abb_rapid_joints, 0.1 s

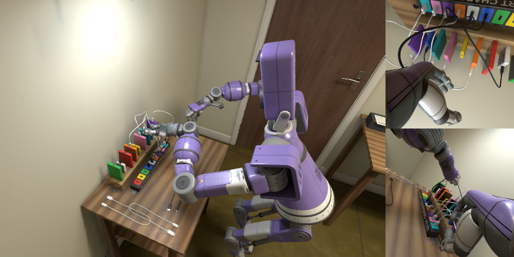R joints 88 71 -73 100 135 -31 -70, 534 -206 158, 28 37 -89, 44 77 46, 10, tips 17 30 106, 17 65 108, 7 44 74, -10 40 66. L joints 92 24 -75 103 -7 -83 -51, 650 78 261, 82 54 18, -51 56 65, 50, tips 15 -14 125, 24 -79 125, 6 -79 125, -10 -40 66. Torso joints 400. Base. Camera 175 797 1049, 24 -71 -66, -92 -38 8
T_ROB_R: MoveAbsJ [87.7,70.9,-73.1,100.2,135.2,-31.0,-69.6], vmax, fine, tool0;
T_ROB_R: g_MoveTo 9.8;
T_ROB_R: Set_thumb [17.1,29.5,106.0];
T_ROB_R: Set_index [17.5,64.9,107.7];
T_ROB_R: Set_middle [6.6,43.7,73.8];
T_ROB_R: Set_ring [-9.8,39.8,66.0];
T_ROB_L: MoveAbsJ [91.8,23.5,-75.0,103.4,-7.5,-83.2,-51.2], vmax, fine, tool0;
T_ROB_L: g_MoveTo 49.8;
T_ROB_L: Set_thumb [14.8,-14.4,124.6];
T_ROB_L: Set_index [23.6,-79.1,125.2];
T_ROB_L: Set_middle [6.5,-79.3,125.0];
T_ROB_L: Set_ring [-9.8,-40.4,66.3];
Set_torso [399.7];
Set_base [0.0,0.0,0.0];

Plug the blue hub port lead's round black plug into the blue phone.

T_ROB_R: g_MoveTo 9.4;
T_ROB_R: Set_thumb [17.0,29.5,106.0];
T_ROB_R: Set_index [17.1,64.8,107.6];
T_ROB_R: Set_middle [6.6,43.8,74.0];
T_ROB_R: Set_ring [-9.8,39.8,66.1];
T_ROB_L: MoveAbsJ [91.2,23.3,-74.7,103.4,-8.6,-83.7,-49.7], vmax, fine, tool0;
T_ROB_L: g_MoveTo 50.0;
T_ROB_L: Set_thumb [14.9,-14.2,124.5];
T_ROB_L: Set_index [23.5,-79.5,125.1];
T_ROB_L: Set_ring [-9.8,-40.1,66.3];
Set_base [-0.2,-0.1,0.0];
